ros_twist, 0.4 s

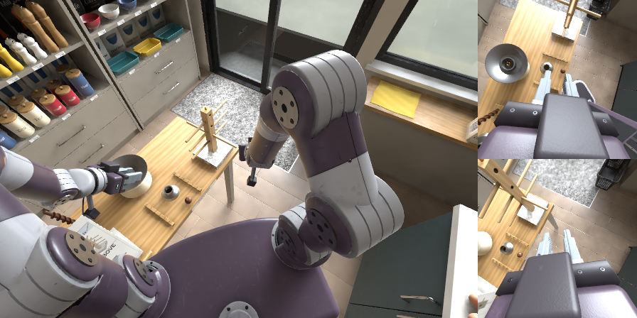R 394 -184 358, 60 -13 -79, -22 -97 0, 26. L 397 210 386, 46 -39 -80, -66 -75 0, 26. Base. Camera 7 -20 971, 50 -16 -85, -29 -96 0

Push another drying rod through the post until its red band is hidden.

right_twist: {linear: {x: -0.101, y: -0.024, z: 0.063}, angular: {x: -0.02, y: 0.00, z: -0.44}}
right_gripper: {position: 0.026}
left_twist: {linear: {x: -0.002, y: -0.003, z: 0.002}, angular: {x: 0.01, y: 0.00, z: -0.11}}
left_gripper: {position: 0.026}
cmd_vel: {linear: {x: 0.000, y: 0.000}, angular: {z: 0.000}}
